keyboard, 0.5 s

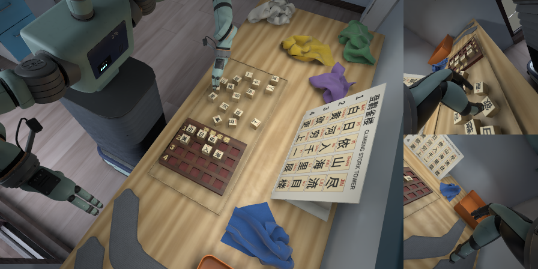R -265 496 126, 0 100 0, 87 0 -48, 81, tips 13 -10 103, 18 89 104, 3 90 105. L 53 748 656, 0 100 -1, 18 1 98, 23, tips 13 -14 104, 12 -64 105, 6 -37 62. Base. Camera 1580, -1 87 48, 100 1 0

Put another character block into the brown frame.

L> d4 f3 w12 q1 x1
